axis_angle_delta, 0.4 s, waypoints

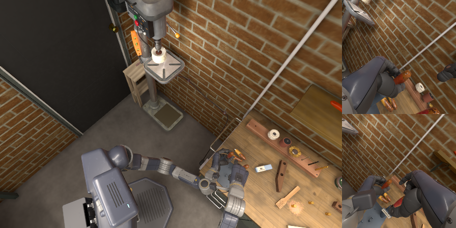R 598 -42 267, 24 25 -94, 66 67 34, 47, tips 15 4 124, 15 89 125, 6 43 74, -10 40 66, -22 39 60. L 658 40 181, 99 -4 -14, -4 -100 0, 14, tips 15 -32 124, 18 -60 125, 4 -62 126, -13 -62 122, -27 -57 110. Base. Camera 252 -101 1295, 14 41 -90, 93 -36 -1

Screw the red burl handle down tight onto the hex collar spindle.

right position: 0.0 0.0 0.0; gripper: 4.7; thumb: 0.0 0.0 0.0; index: 0.0 0.0 0.0; middle: 0.0 0.0 0.0; ring: 0.0 0.0 0.0; little: 0.0 0.0 0.0
left position: 0.0 -0.1 -0.2; rotation: -0.01 0.00 -1.00 14.1; gripper: 0.0; thumb: 0.5 -3.5 -1.7; index: 0.1 2.0 -0.9; middle: 0.1 1.3 -0.6; ring: 0.1 0.7 -0.3; little: 0.0 -0.1 0.0
base: 0.0 0.0 0.0
